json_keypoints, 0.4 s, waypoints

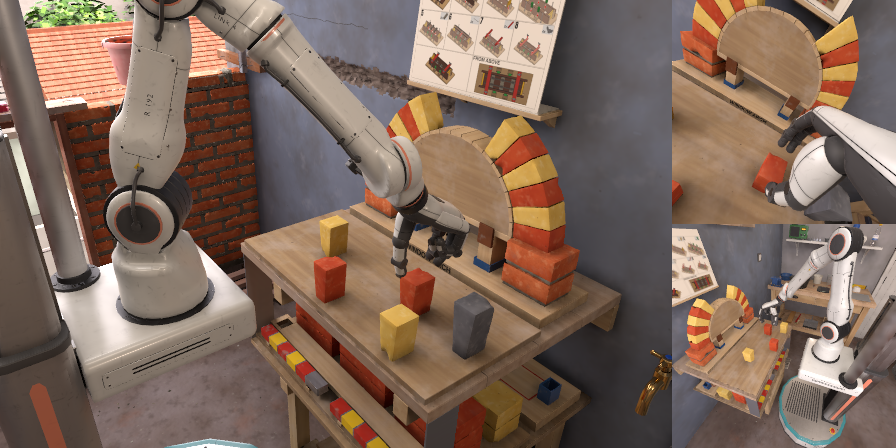R 517 -172 142, 1 13 -99, 100 -1 0, 69, tips 22 21 177, 33 111 178, 9 111 178, -14 57 94, -31 55 84. Base. Camera -155 -823 709, 52 72 -46, 81 -58 -1
{"arm": {"points": [515.9, -187.8, 260.6, 472.3, -172.1, 141.3, 560.9, -172.8, 141.8], "thumb": [21.5, 21.2, 176.7], "index": [33.3, 111.3, 178.3], "middle": [9.0, 111.0, 178.2], "ring": [-13.8, 56.9, 93.7], "little": [-30.5, 55.3, 84.3]}, "base": [0.0, 0.0, 0.000]}

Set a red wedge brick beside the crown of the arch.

{"arm": {"points": [517.2, -187.3, 232.1, 473.6, -171.6, 112.9, 562.1, -172.3, 113.3], "thumb": [20.8, 20.8, 176.8], "ring": [-13.9, 56.6, 93.0], "little": [-30.2, 55.4, 84.4]}, "base": [-0.1, -0.1, 0.000]}
